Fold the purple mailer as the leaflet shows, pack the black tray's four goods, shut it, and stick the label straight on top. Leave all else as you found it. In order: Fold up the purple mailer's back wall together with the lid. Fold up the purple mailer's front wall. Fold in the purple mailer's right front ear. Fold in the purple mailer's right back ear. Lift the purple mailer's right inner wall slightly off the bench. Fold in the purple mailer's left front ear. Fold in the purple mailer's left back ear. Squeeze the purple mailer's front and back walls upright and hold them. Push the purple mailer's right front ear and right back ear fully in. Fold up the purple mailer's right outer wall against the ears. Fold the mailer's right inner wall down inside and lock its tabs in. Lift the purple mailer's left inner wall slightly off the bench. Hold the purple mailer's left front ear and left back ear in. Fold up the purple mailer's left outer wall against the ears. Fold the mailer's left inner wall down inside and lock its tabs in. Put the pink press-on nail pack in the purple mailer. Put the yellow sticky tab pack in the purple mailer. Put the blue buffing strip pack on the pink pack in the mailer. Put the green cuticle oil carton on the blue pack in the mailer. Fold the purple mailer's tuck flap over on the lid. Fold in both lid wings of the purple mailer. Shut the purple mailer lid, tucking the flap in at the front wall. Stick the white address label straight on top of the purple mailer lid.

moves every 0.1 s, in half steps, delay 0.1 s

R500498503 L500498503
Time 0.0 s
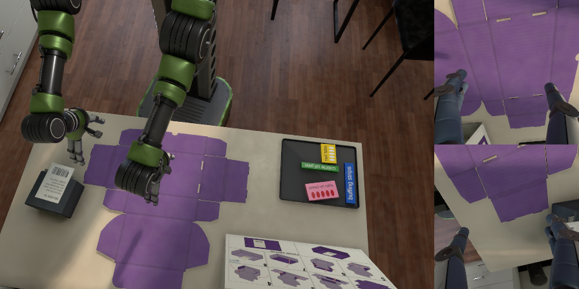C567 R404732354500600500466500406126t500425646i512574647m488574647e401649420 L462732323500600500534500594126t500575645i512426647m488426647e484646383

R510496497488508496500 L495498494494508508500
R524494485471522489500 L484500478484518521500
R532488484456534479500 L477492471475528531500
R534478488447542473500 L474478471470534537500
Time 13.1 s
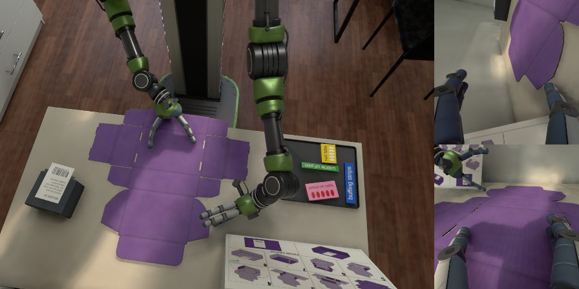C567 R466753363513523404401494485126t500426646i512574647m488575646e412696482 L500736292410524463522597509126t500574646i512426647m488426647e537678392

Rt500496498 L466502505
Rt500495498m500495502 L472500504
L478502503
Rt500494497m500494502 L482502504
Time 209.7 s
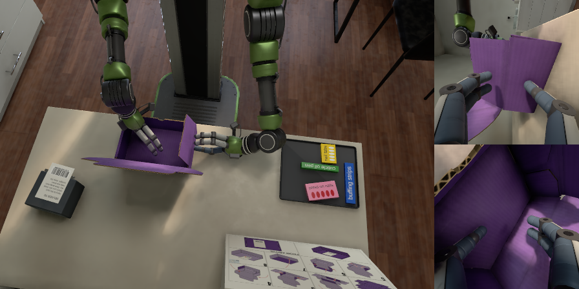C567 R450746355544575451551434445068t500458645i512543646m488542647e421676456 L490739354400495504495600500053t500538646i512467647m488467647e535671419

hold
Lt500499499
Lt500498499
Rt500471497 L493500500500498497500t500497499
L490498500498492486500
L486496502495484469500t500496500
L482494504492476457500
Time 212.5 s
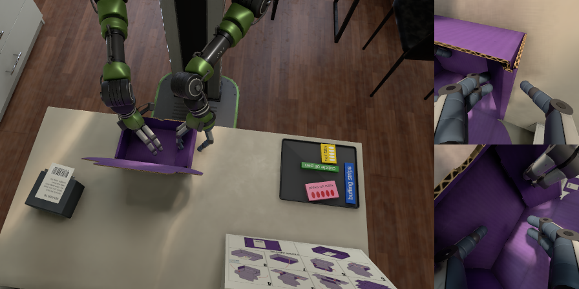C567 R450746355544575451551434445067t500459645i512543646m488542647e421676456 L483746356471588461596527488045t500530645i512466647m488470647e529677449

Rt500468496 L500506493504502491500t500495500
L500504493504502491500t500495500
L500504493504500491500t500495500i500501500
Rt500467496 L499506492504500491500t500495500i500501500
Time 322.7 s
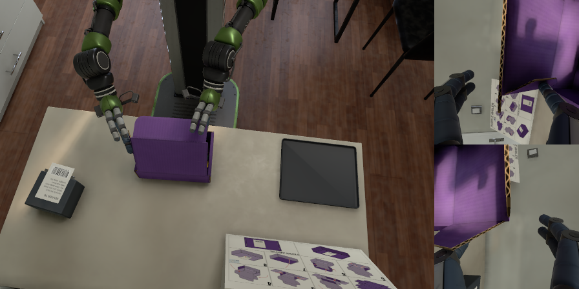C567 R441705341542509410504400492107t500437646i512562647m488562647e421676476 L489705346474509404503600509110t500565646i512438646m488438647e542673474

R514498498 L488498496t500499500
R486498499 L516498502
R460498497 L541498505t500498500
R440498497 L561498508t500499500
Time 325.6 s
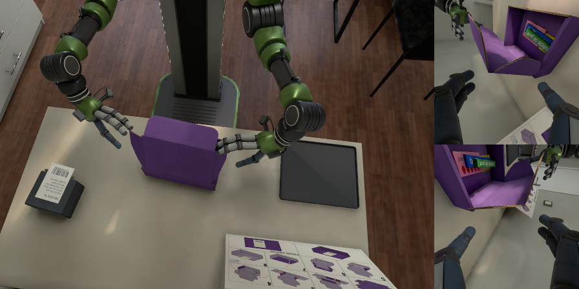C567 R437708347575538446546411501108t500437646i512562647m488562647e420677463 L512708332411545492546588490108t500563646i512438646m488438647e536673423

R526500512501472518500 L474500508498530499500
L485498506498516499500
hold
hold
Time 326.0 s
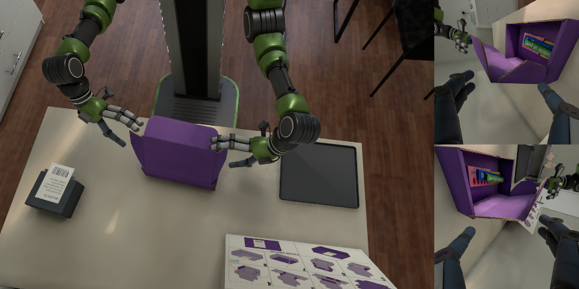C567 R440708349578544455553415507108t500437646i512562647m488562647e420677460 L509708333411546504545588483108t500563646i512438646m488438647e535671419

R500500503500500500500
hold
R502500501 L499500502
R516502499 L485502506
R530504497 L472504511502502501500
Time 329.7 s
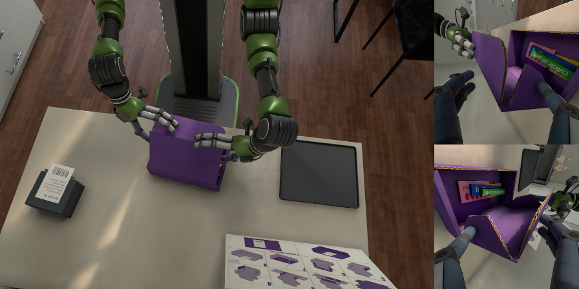C567 R463716354573553458563423512108t500437645i512563647m488562647e420677464 L498713338417555513554584492108t500563646i512438646m488438647e531672419

R507526528480478517500 L493524512500508470500
R506522522482482514500 L494522511499508472500
R504520521485484514500 L496520509496508472500
R501520518485486514500t500501501i500498500 L498520509494506471500
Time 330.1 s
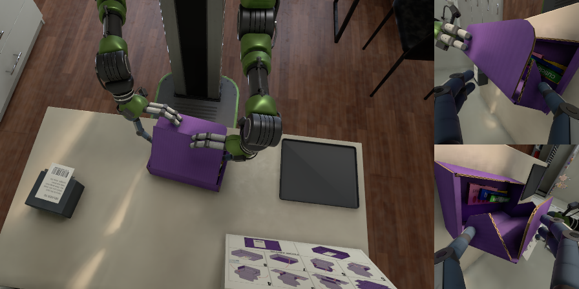C567 R464719357573555460567430525108t500437645i512563647m488562647e419676468 L498717340427566516565575489108t500563646i512438646m488438647e529672419

R498520519486486515500 L498520509493506470500
R497520518486486515500 L501522508491504468500
R496518515488488513500t500501500i500497500 L501520508491504468500
R498514513491492508500 L501514506492504477500
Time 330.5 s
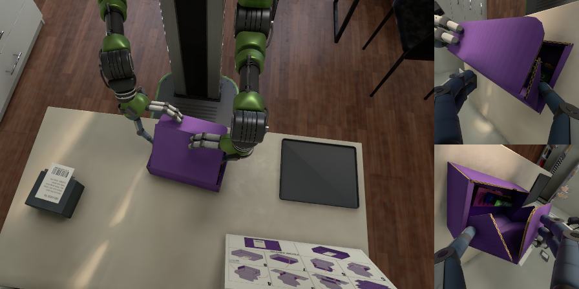C567 R464722359571558461570437535108t500437646i512563646m488562647e419676472 L498721341439578515577562485108t500563646i512438646m488438647e527672421

Ri500497501 L500508503
R499504504
Rt500499500
Li500501501
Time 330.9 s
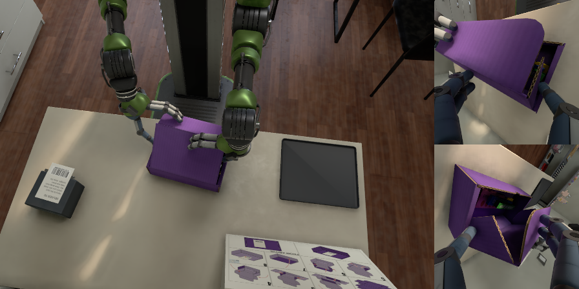C567 R464723360571559461570439537107t500438646i512562647m488562647e418676473 L498722341444582514580558483108t500563646i512437646m488438647e526672422

Lt500500501
Lt500500501
Lt500499500i500502501
R499498502499500502500 L502500501t500499500
R498500503498504506500 L513504500i500503500m500502500
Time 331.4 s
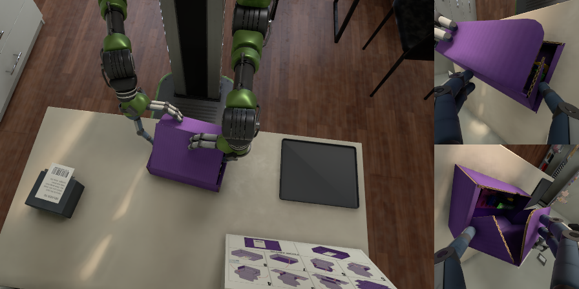C567 R464723360571559461570439537108t500437646i512562647m488562647e418676473 L498722341444582514580558483109t500563646i512437647m488438647e526672422

R491502506497508508500 L525506496500500503500t500495501i500505501m500505501
R483506510496508505500 L535512496501500508500
R475514514496502495500 L540516497502500514500t500495501i500506501
R471522516500496480500 L540522500507498528500t500503499i500501500m500496499
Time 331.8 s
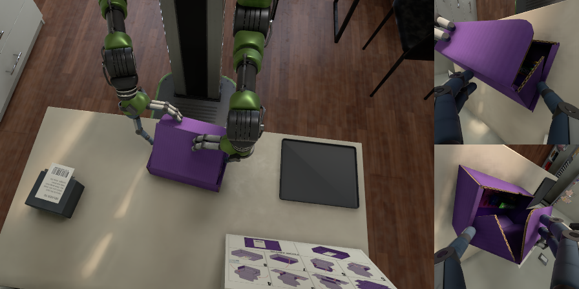C567 R462724361568560458573442536108t500437646i512562647m488562647e418676475 L502723340442580514578560483102t500559647i512438647m488442647e528672421

R474528515503492465500 L536524502511498538500
R482526511504490461500 L523524502512498541500i500499500m500496499
R492520504503490462500 L510518503510498537500
R507512498502492474500 L494512505507498525500i500501500
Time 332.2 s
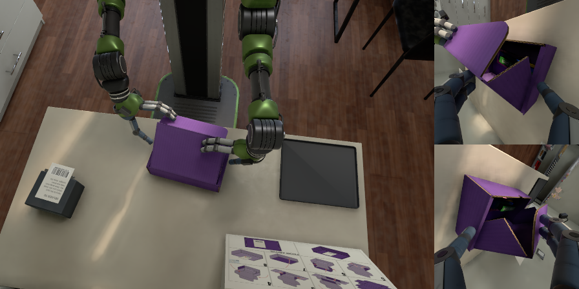C567 R459728363579548463560430538109t500437646i512562647m488563646e420676475 L507727340428567518566574488108t500562646i512436646m488438646e532671419

R516506495m500498500 L483506510i500503500
R517502498 L483502510
L487502508499500502500
R508500499500500500500 Li500502501
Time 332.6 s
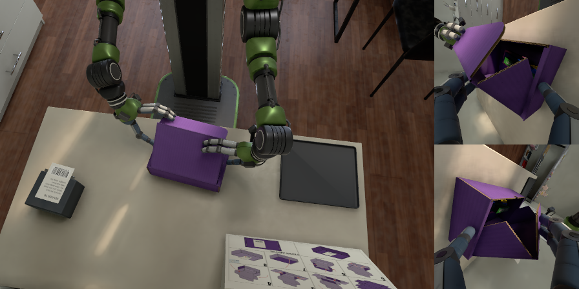C567 R460729362584542465553425538110t500435645i512561647m488563646e420676474 L505728341423561518560580490110t500565645i512437646m488438646e532671418

Rt500502500 Li500502501
Rt500503500i500499500m500498501 Lt500496501
hold
Lt500495502i500503501
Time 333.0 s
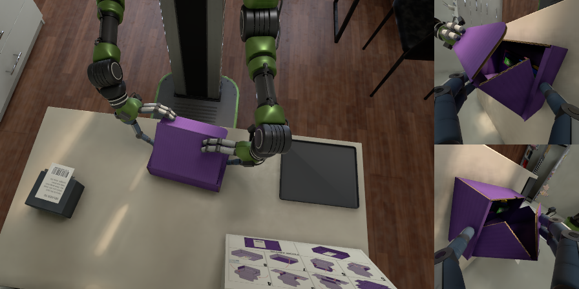C567 R460729362583542464554425538110t500435645i512561647m488563646e420676474 L505728341423561518560579489111t500566645i512437646m488438646e532671419

Rt500504501i500499500 L494502505
R507500500500500500500i500501500 Lt500495502
R513504500498504509500t500504502 Lt500494502
R518506499498510519500m500497501
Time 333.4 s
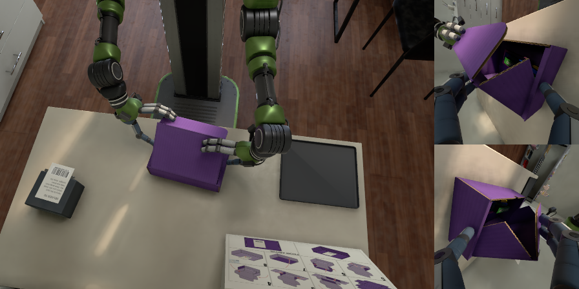C567 R461729362582543464556426538110t500435645i512562647m488563647e420676474 L505728341423561518560579489111t500565645i512438647m488438646e532671419

R524508498498514526500t500505502 Lt500493502i500503501
R527510497499518529500 L494502505500502500500
R526512495499520532500m500495501 L492504507498502499500t500492502i500503500
R528512493498522533500t500505502 L490504507495504496500
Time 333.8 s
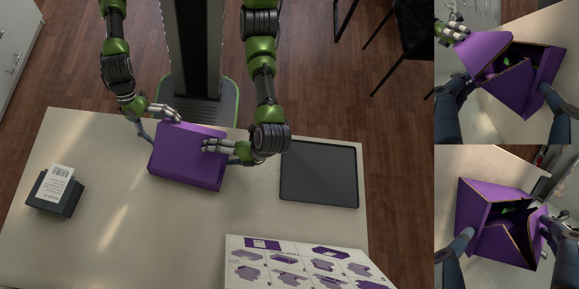C567 R463731362569557456572438531111t500435645i512562647m488564646e418676475 L505728341424562518561578488109t500565645i512439647m488438646e532671419

R527512490497524535500t500506502m500494501 L488504509493504492500i500502500
R527512490495524536500m500494501 L487506510492504491500t500492501
R523512492493518532500t500505501m500496501 L486506512488506489500i500501500
R519512494493510527500t500506501i500497500m500496501 L485508514485508486500t500492501
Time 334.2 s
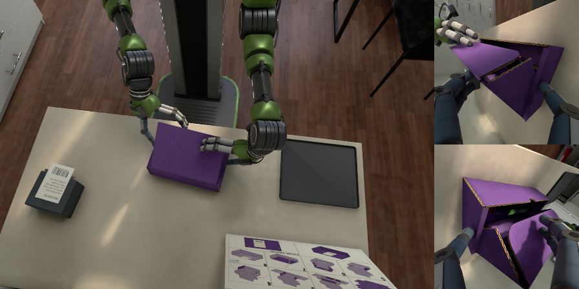C567 R466733361553567448584452524111t500435645i512562647m488563646e416676472 L504728342428567517565574484109t500564645i512439647m488438646e531672421

R515510496492504524500t500508501i500495501m500496501 L485508516483510482500t500492502i500501500
R513510500493500522500t500508502 L484510518482510481500t500492502
R512510501493496522500t500507502i500498501 L484510518481510478500t500492502i500501501
R510508500492494521500t500505502i500501500m500498501 L483512520479510477500
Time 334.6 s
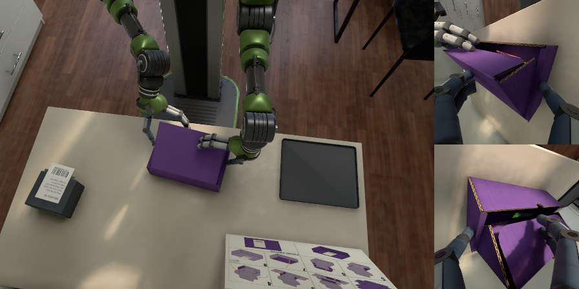C567 R467735361543572445590465525107t500435645i512558648m488561647e416676470 L503730343436576513571565474109t500564645i512438646m488438646e529674427

R510508500494492521500t500504501 L483514520478510476500t500491502i500501501
R510508500493492520500t500503501i500502499m500501500 L483514520478510476500
R508504499495494514500t500504501m500499500 L485512516483508482500
Rt500507502i500499500 Li500503501
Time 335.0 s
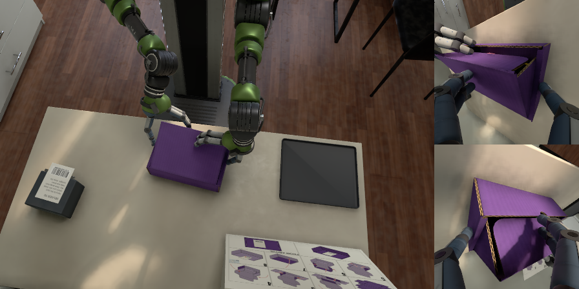C567 R468737362536575444593477530111t500433645i512559647m488562647e416676469 L502731345447584507577552464109t500563645i512437646m488438646e528675433

Rm500497501
hold
R505496496 Lt500491502i500504501
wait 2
R500494507t500509502i500499500m500497500 L496506505
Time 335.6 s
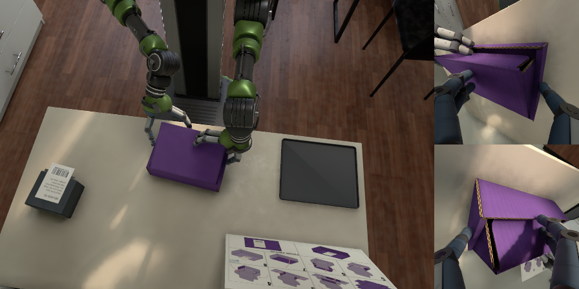C567 R467737362535575444593479530110t500433645i512558647m488562647e417676469 L502731345448585506578550462109t500564645i512437646m488438646e528675434

R494490518 L500506503i500505501
R487484530500500497500 L503506502
R479478542m500495501 L505504504i500507502
R462472554t500506501i500498500m500493501
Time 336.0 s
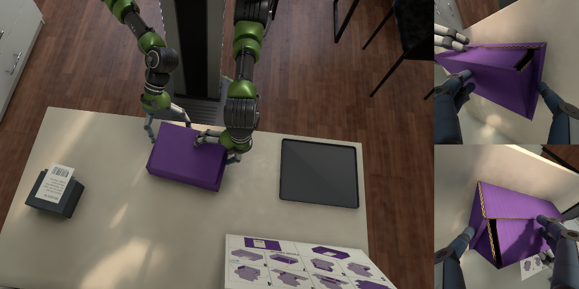C567 R466736365536575444593478530103t500439646i512558647m488560647e414676472 L502732345448585506578550462105t500559646i512435646m488438646e528675434

R440466560498502496500t500505500 L502502504500500497500t500496501i500508502
R414464556495516486500t500505500i500496500m500496500 L498502506497502490500t500498501
R395464544490528473500t500498499i500501499m500501499 L496504509492506484500t500500501i500509502
R415474527491528476500t500505499i500493499m500494499 L496506509492506484500t500501500i500510502
